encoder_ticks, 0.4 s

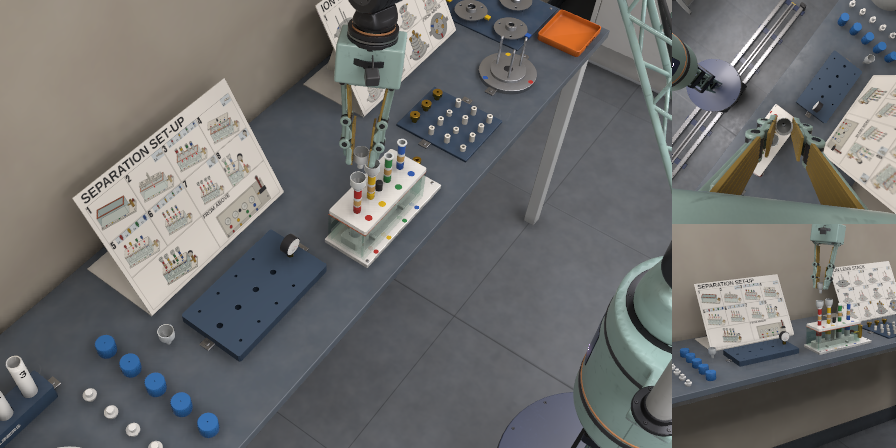R joints -4 25 112 16 49 54, 665 118 288, -9 21 -97, 88 48 2, 29. Torso joints 160. Camera 30 1064 1492, 37 -50 -78, -80 -60 1
2000,2330,3322,2234,2605,2665,29,160

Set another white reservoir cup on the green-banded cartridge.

2087,2346,3324,2200,2605,2589,28,160
